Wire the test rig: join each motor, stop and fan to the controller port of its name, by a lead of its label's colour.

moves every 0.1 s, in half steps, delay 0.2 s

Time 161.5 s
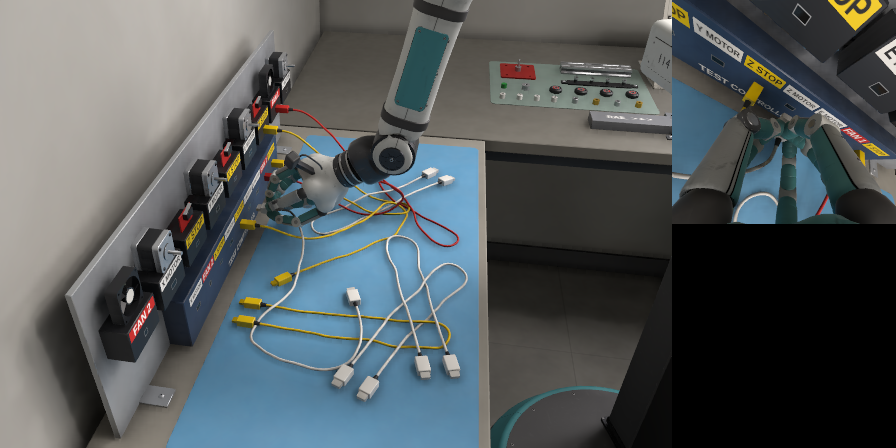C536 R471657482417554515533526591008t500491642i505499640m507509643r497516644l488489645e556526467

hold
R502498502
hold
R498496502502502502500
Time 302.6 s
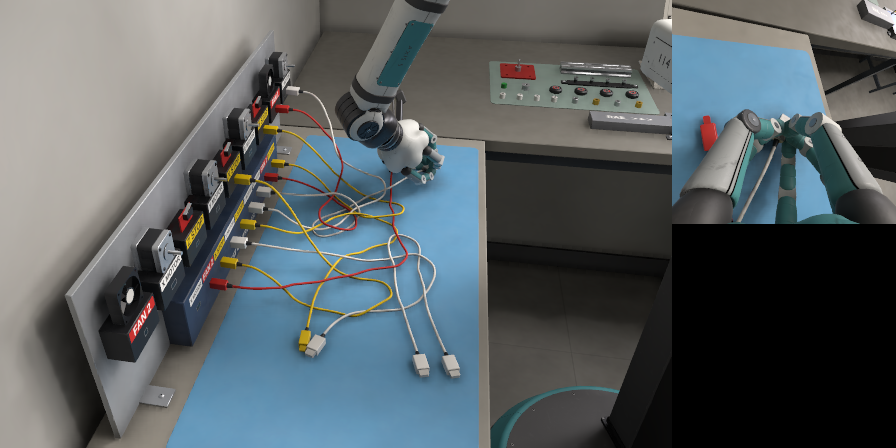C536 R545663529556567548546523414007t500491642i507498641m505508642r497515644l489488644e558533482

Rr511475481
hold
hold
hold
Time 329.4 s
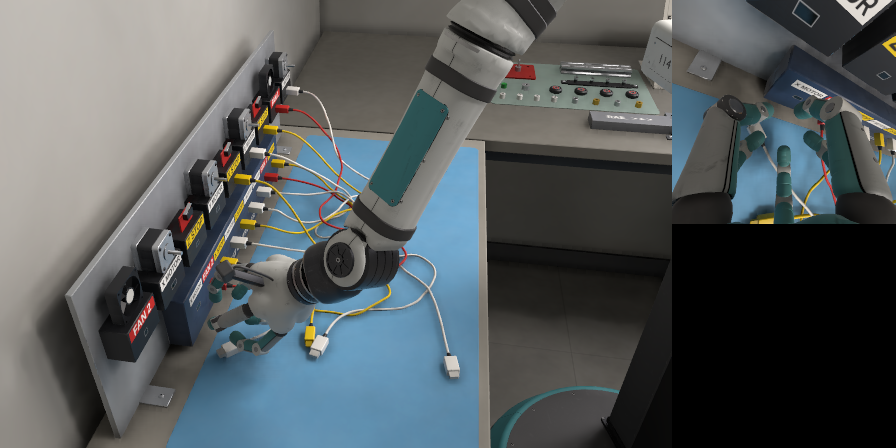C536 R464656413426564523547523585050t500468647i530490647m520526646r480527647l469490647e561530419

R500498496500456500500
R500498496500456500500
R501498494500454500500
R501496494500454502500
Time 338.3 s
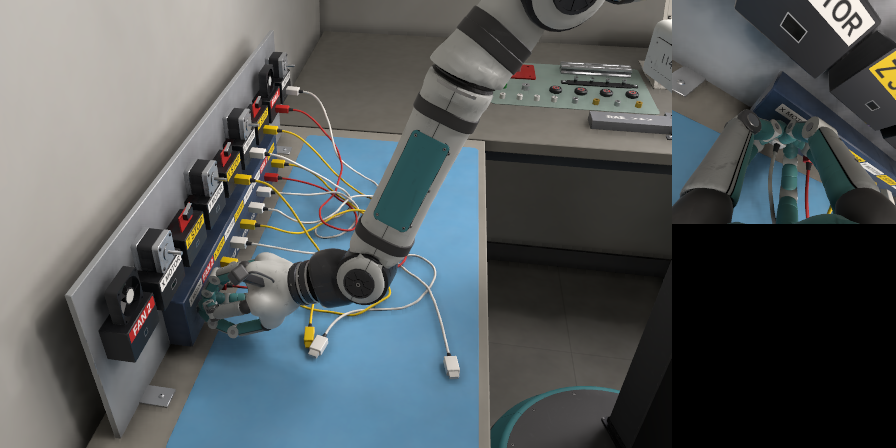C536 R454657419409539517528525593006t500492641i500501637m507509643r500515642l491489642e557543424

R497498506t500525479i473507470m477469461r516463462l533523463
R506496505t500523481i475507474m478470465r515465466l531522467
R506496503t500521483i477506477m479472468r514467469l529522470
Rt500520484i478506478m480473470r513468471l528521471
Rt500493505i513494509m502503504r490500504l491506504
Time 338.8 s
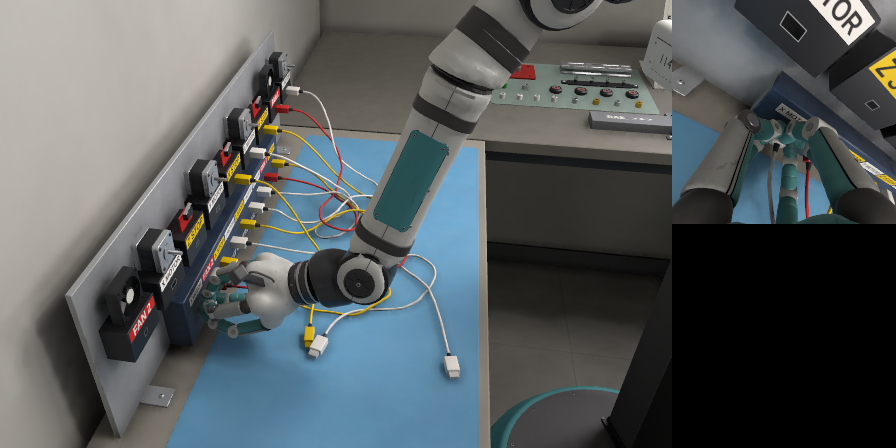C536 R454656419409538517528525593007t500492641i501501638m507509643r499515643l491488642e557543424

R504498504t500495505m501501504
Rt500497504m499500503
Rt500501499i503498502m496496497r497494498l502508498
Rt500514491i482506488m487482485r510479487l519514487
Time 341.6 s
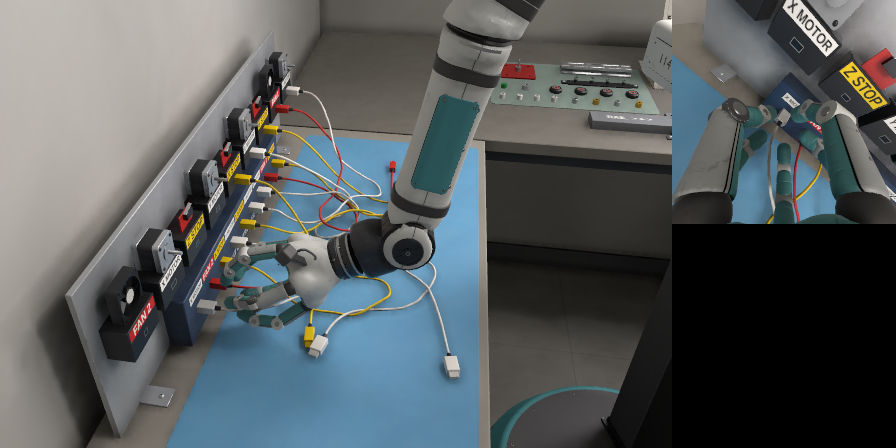C536 R469649417409541491502525597041t500472647i526491647m517523647r483524647l472491647e557527431

R530496501491446491500
R530498503491446493500
R530498505495446493500
R528500503499444494500
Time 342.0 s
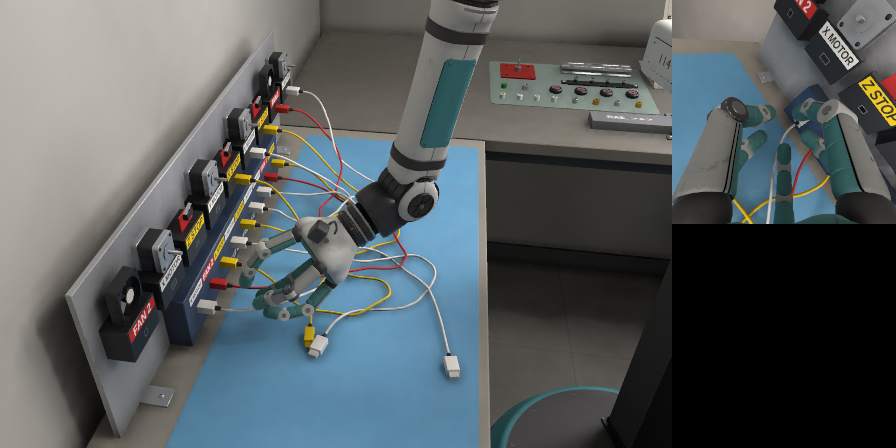C536 R475648416420545460471530591042t500471647i527491647m517523647r483524646l472491647e556523442

R526502503503442494500
R528504503509440493500
R528506503515438494500
R528508501521436496500
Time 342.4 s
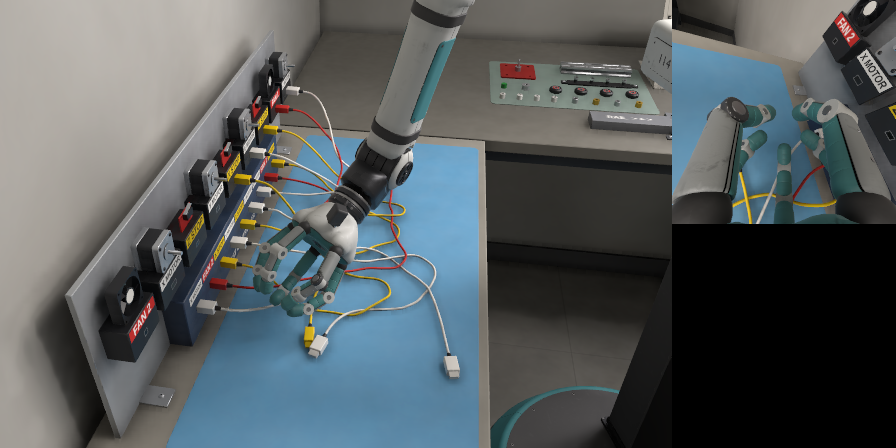C536 R482649415445548432439532572042t500471647i527491647m517524647r483524646l472491647e555524455

R530512499527432497500
R528518499530436497500
R524530501530448497500
R518532500524464499500
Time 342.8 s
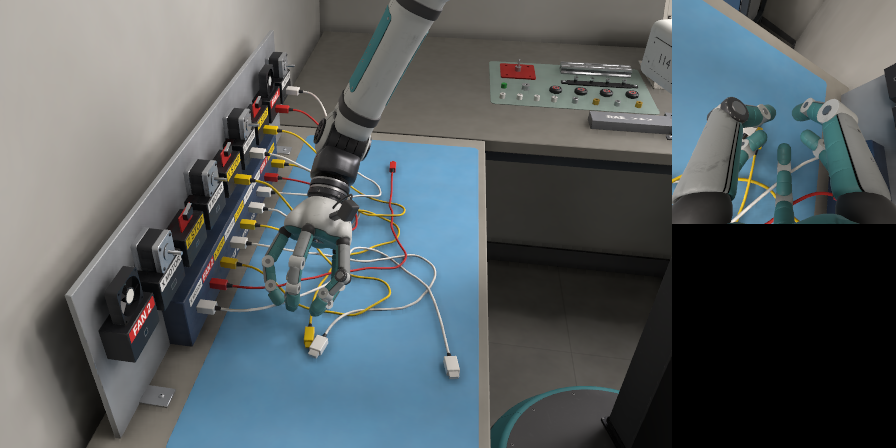C536 R489652414482562423412525541042t500471647i527491647m517524647r483524646l472491647e555526459

hold
hold
R502498500500500500500
hold
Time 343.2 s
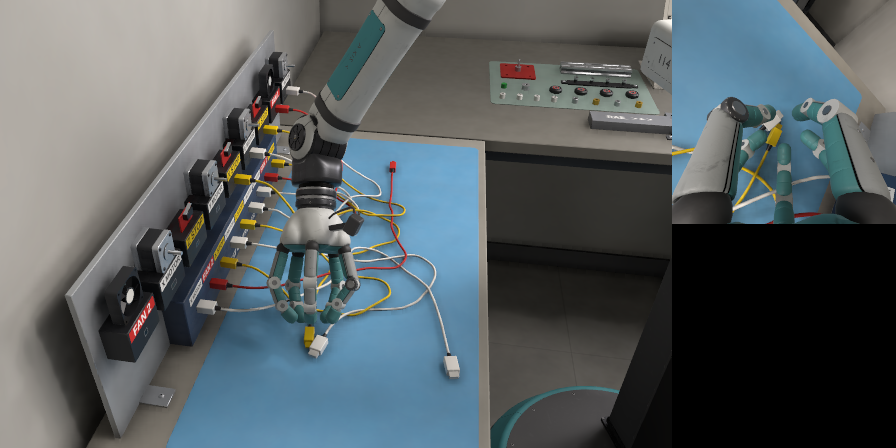C536 R492657414498572430405521524042t500471647i527491647m517524647r483524646l472491647e554530456

R500502500500498500500
R494510501
R490518501500498500500
R494522501
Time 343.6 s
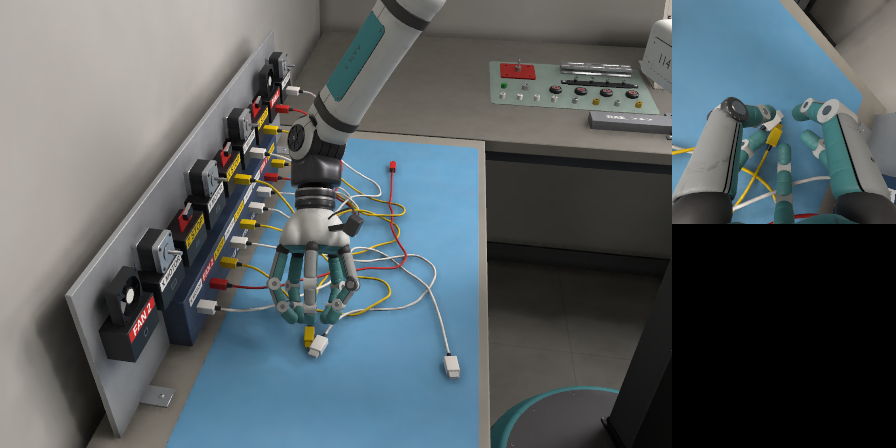C536 R492658414499572431405521523042t500471647i527491647m517524647r483524646l472491647e554530456

R500522502
R502520502
R502516502t500503500i497501500m498497500r501498500l502501500
R502510502t500507500i493502500m496494500r503495500l506502500
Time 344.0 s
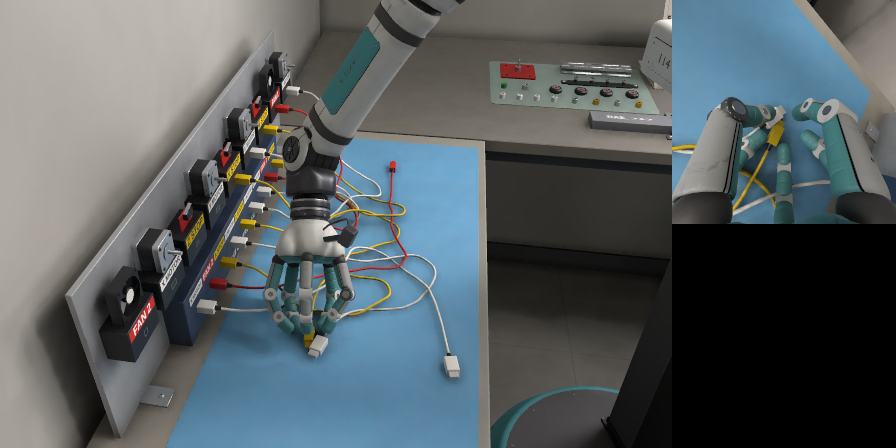C536 R491663414500572431405522523042t500471647i527491647m517524647r483524646l472491647e553536456

R504508502t500509500i490503500m494492500r504493501l507504501
R504506502t500511500i489503500m493490500r505491501l509505501
R504504504t500505499i494502499m496495499r504491500l508504500
R502504504t500505500i494502499m496495499r497500500l498501500
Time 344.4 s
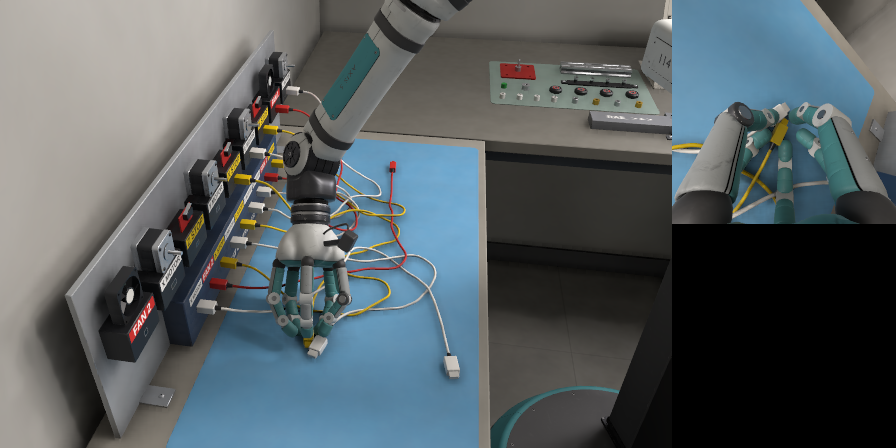C536 R491665415500572431405521523027t500479647i520493647m513518647r489519646l480492646e553539456

R502504502t500505498i492503496m495493496r502492496l506505496
R504504502t500512494i483506490m489485490r508484490l516509490
R504506504t500519488i475508482m484478481r514475482l526512482
Rt500520487i476508480m485479480r515473478l527514479
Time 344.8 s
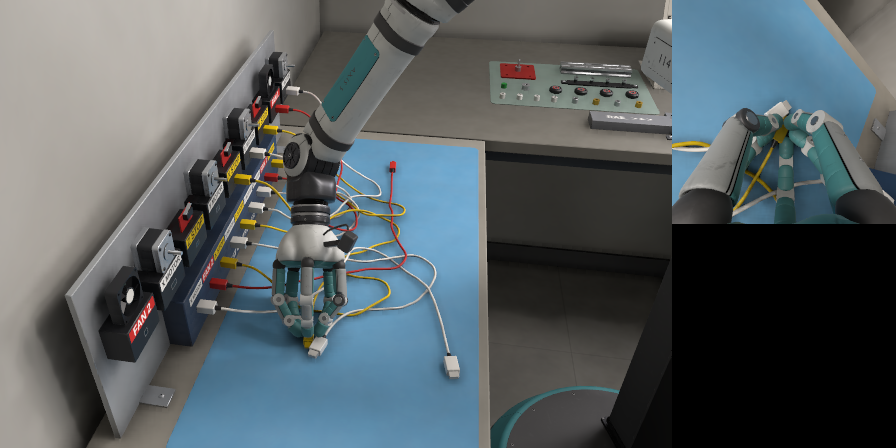C536 R491666415500572430405521523011t500487645i509496644m506508644r494516646l486491645e553539456

R502502502t500517488i478508482
R504498500
R504490500
R504480500
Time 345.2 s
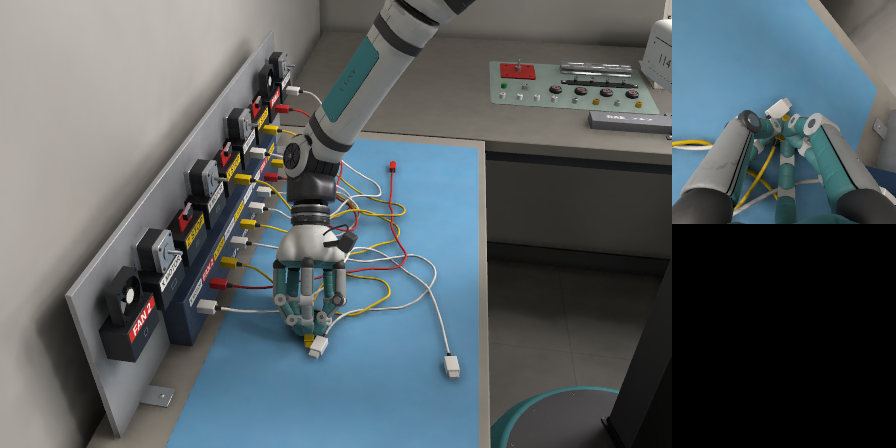C536 R490666416500572430405522523006t500490643i507498642m505507643r496514644l489491644e553540457

R502472502t500515490i480506484m487480482r512476481l523515481
R500468502t500510494i486504491m491486489r508481488l517512488
R502474502
R502484500
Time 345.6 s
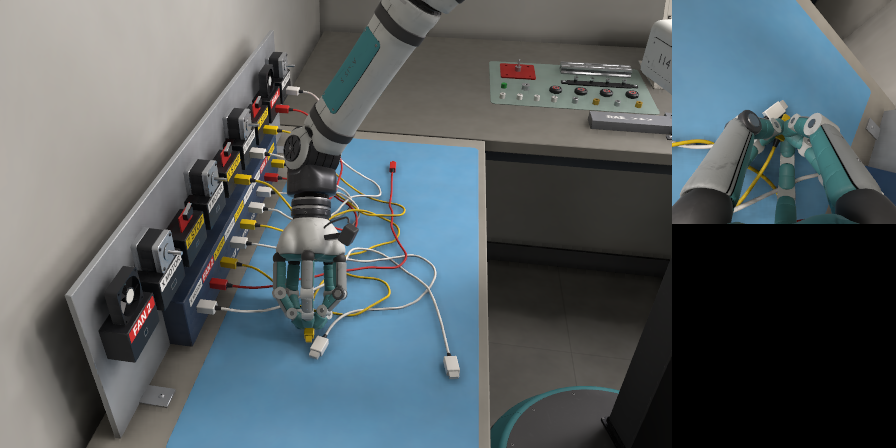C536 R491662416499572431405521523006t500490643i507498642m505508643r496514645l489491644e553536457

Ri485505490
hold
Ri486505490
R500490502496506500500
R498468504488522501500i485505489
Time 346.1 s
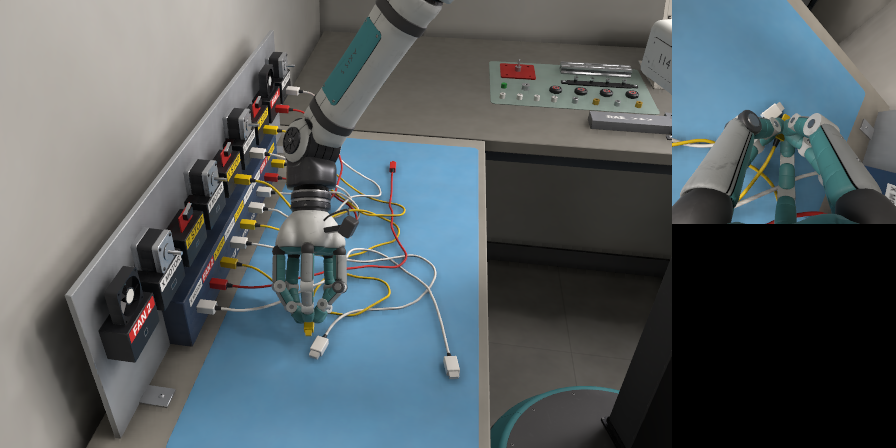C536 R491659416500572431405521523007t500490644i507498643m505508643r496514645l488491645e554533457

R495452506482538502500
R493450507477554503500
R491458509479562504500
R487466509485562504500t500512492i484505488m490484487r509479485l519513486
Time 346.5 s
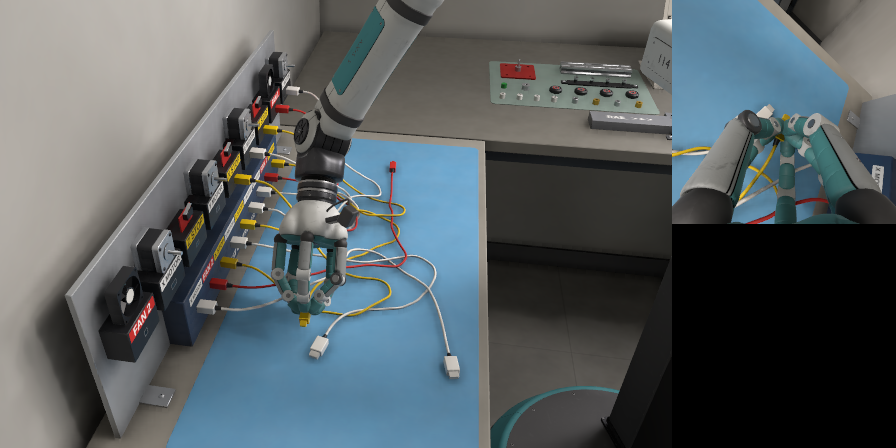C536 R489652416484565426411524540007t500490644i507498643m505508643r495514645l488491645e555525459

R485470506491560505500t500511493i485505489m490485488r509480486l518512487
R485472506498558504500
R485472506500556504500t500514491i482506486m488482485r511477483l522514484
R483474506504554504500t500516489i479507483m486480482r513475480l524515481
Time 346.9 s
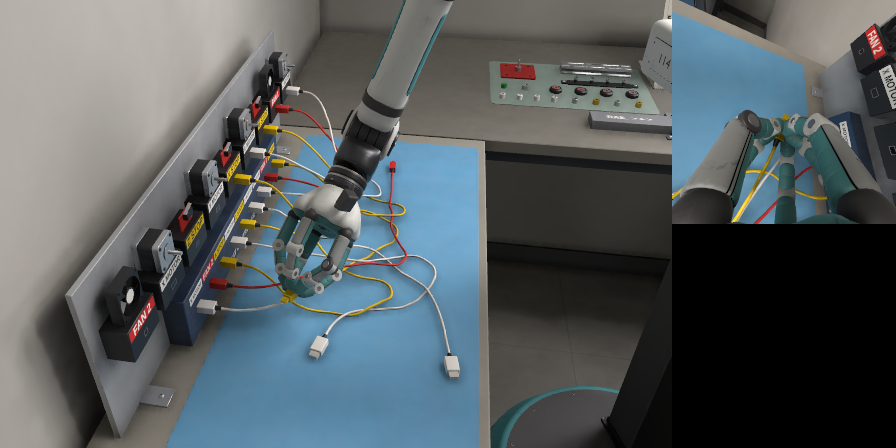C536 R485646418453557433433527569007t500490644i507498643m505508643r496514645l488491645e557517458

R481478508508552503500t500517488i478507481m486479480r513474478l525515479
R477476505508550503500i478507482
R475478505508550501500
R475480507506550501500r513474479
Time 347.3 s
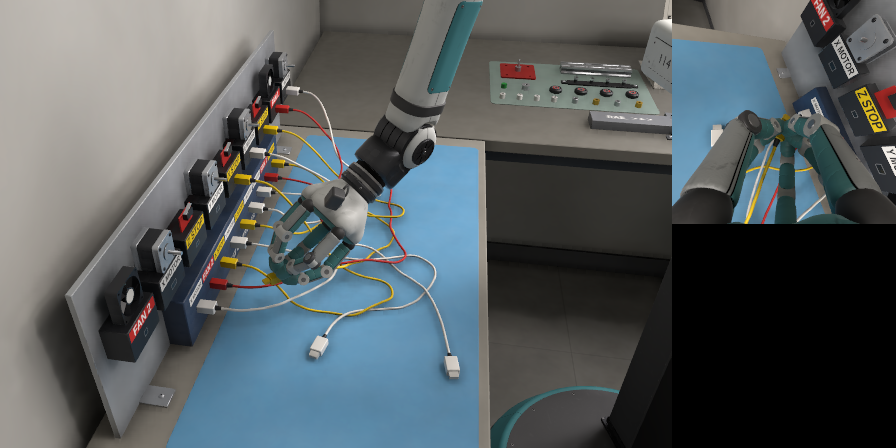C536 R481641420430557458465523591006t500490644i506498642m505508643r496514645l489491645e561509449

R471478507504548500500
R467478508502548500500
R461480510496550500500
R452482511492550499500
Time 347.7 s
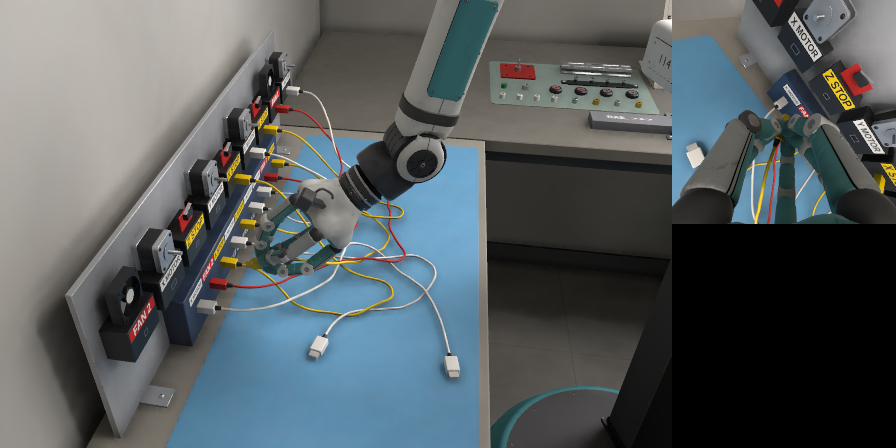C536 R475637422420559488499519598006t500490644i506498642m505508643r496514645l489491645e564506438

R450488510492538499500
R451494508494520501500
R467496508498508502500t500512492i483505488m489483486r510478484l520513485
R487496507t500510494i486504491m490486489r508481487l517512488
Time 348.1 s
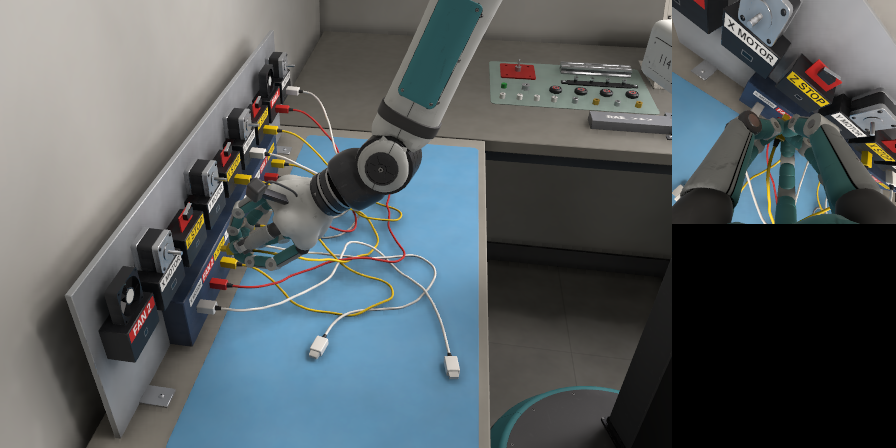C536 R466634425421560512531522592006t500490644i506498642m505508643r496514645l489491645e564507431

hold
Ri486505490r508480487
Rt500511493
R496498502498502500500
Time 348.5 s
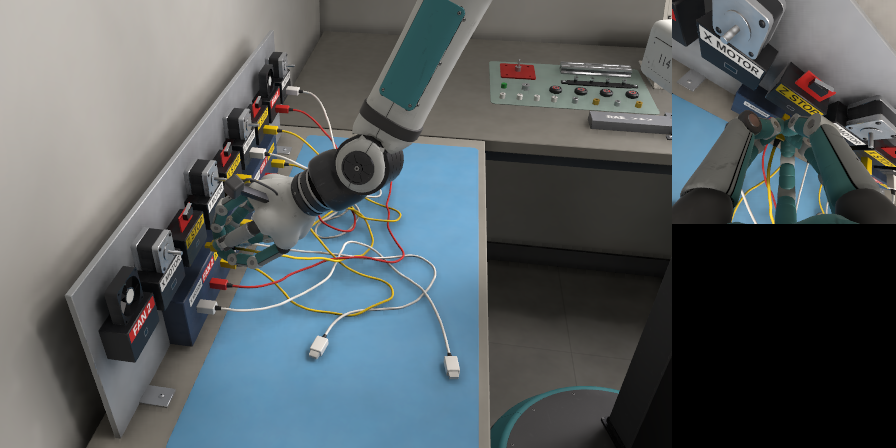C536 R462634426421559514534523591007t500490644i507498643m505508644r496514645l488491645e563509431

R490496503498506502500
R489496505r509480486
R491498505
R493498505
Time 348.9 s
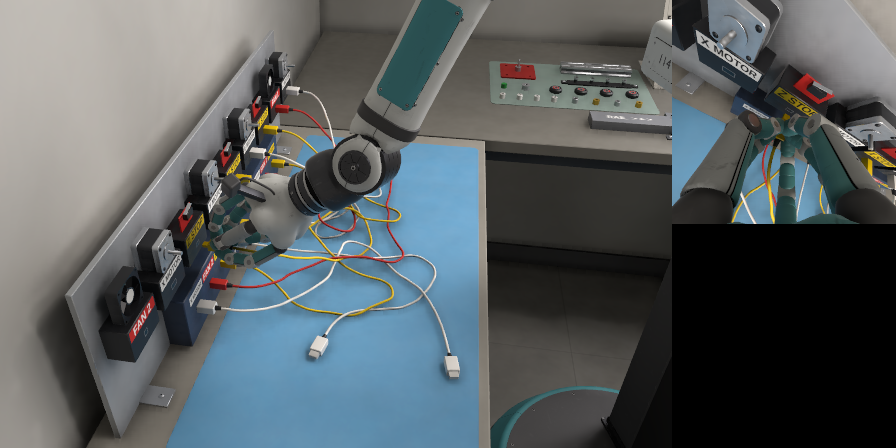C536 R460633426421559515536524590007t500490644i507498643m505508644r496514645l488491645e563510431

R494498503
R494498503
R492498503t500512492i484505488m490484487r510479485l519512486
R492496503t500514490i482506485m488482484r511476482l522513483
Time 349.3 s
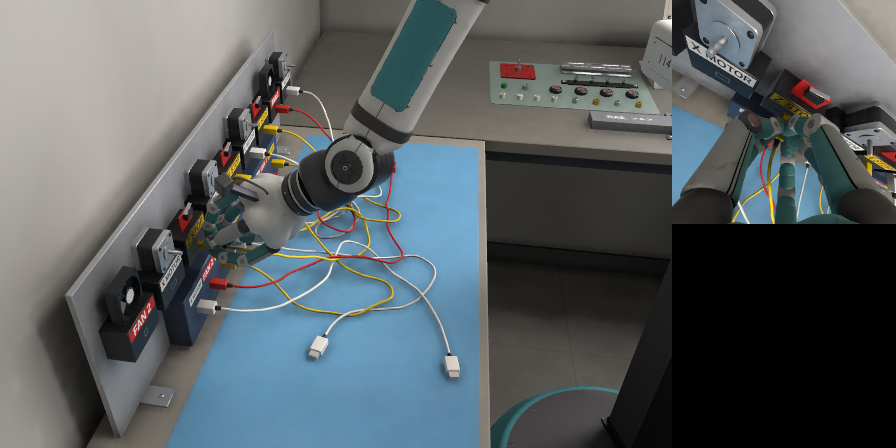C536 R458634426421559516536524590007t500490644i507498643m504508644r496514645l488491645e562511431

Rt500516489i479507483m487480482r513474479l524514481
Rt500517488i478507482m486479480r514473478l525515479
hold
Rt500518487i476508480m484477477r515471475l528516476
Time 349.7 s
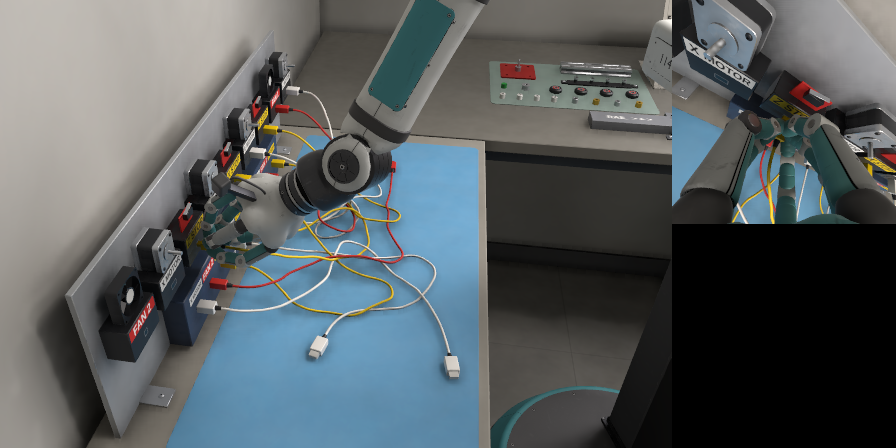C536 R458634427421559516536524590006t500490644i506498642m504508644r496514645l489491645e562512431

R492498503t500528475i465511461m477467458r522462456l538521457
R490498503t500532470i462512453m476464450r523459447l541522449
R485498504t500531470i462512453m475464449r523460447l541523448
R481500504r523460447
R479500506
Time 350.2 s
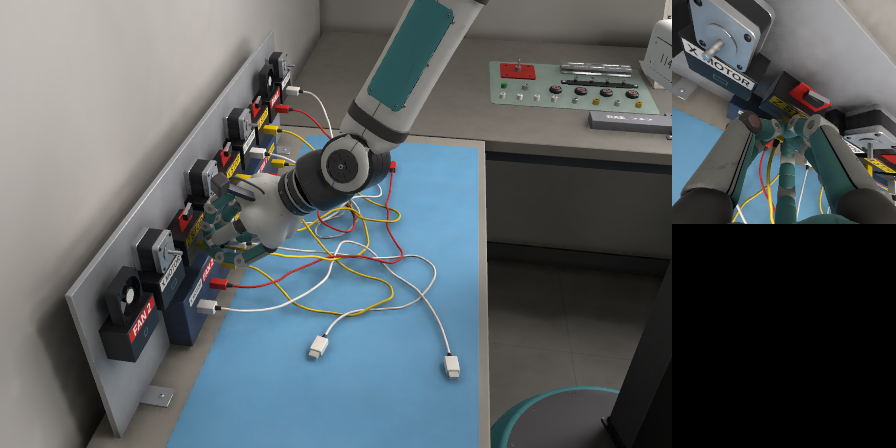C536 R457634427421559516536524590004t500492643i505499641m504508643r496513645l489490644e562512431

R477500505
R477502505
R484500502l538525450
Rm476464450
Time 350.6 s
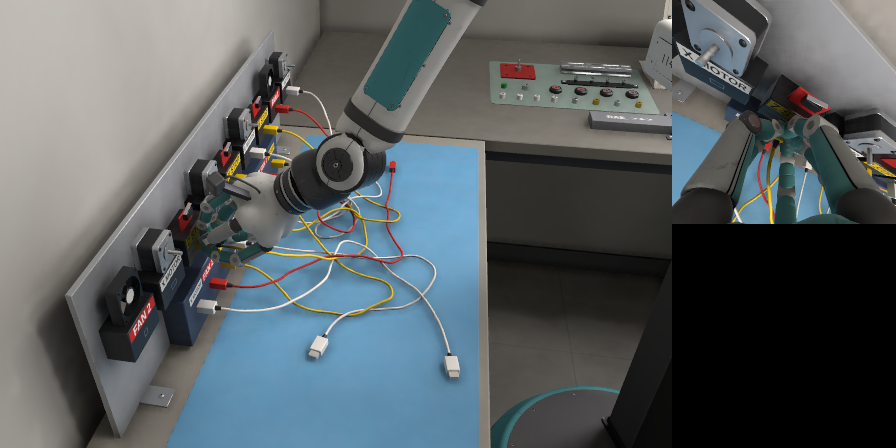C536 R456634427421559516536524590004t500492642i505499641m504508643r496513644l492489643e561513432

hold
hold
R492500501t500529473i464511457m477465454r523461451l537524453
R500498500t500527476i466510462m478467459r521463457l535523459
Rt500525479i468510466m479469463r520465461l533522463
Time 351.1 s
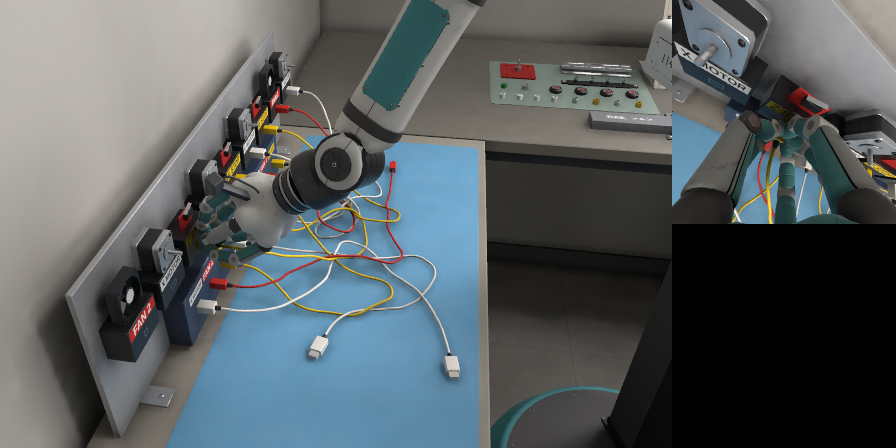C536 R456634427421559516536524590004t500492642i505499641m504508643r496513644l492489643e561513432

R500498500t500523481i470509469m480470466r519466464l531522466
Rt500522482i471509471m481471468r519467466l530521468
Rt500522483i472509473m481472470r518468468l530521470
Rt500519485i474508477m483474474r516470472l527519474
R498498502t500514490i480506484m487480482r513475480l521517482
Rt500511493i485504488m490483486r510479484l517515486
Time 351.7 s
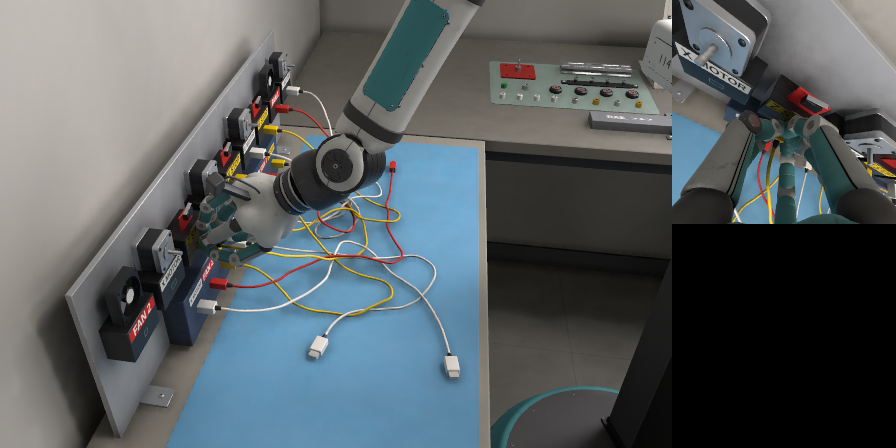C536 R456634427421559516536524590004t500492643i505499641m504508643r496513645l491489644e562513432

R500498502t500508495i488503492m492486490r508482488l514513489
R502498500t500507496i490503493m493488492r507483490l512512491
R502500500501500510500t500496502i504498503m503501502r497497500l498507501
R502502500502500518500t500500499i498500500m499496498r501491496l504509497
R504502500503500523500t500505497i492502496m495491494r505486492l510511493
R506502501503500525500t500506497i492503495r505487493
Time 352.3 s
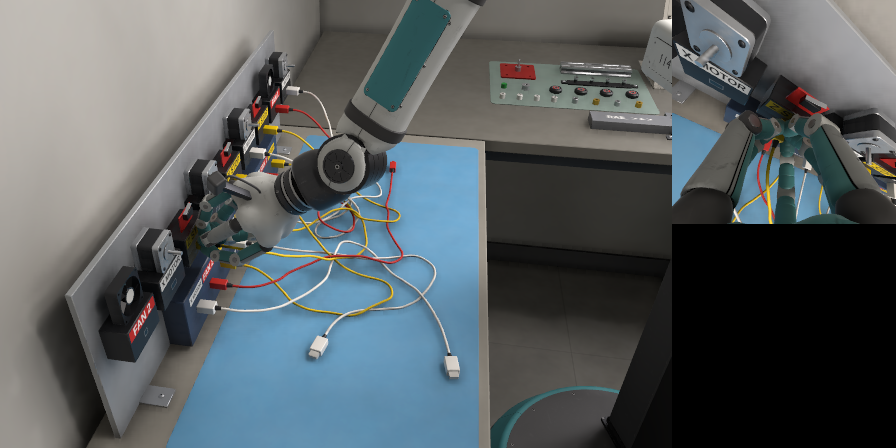C536 R456633427419557516536525590007t500490644i507498643m505508644r495514646l489489645e562513431

R508500501503500525500t500501499i498501498m498496496r502492495l505508495
R510496499502500520500t500492501i509497501m505505500r496500499l495505499
R512494499501500512500t500486502i516495503m509511502r492506501l489503501
R518494500t500495502i508497503m504505502r496500501l497503501
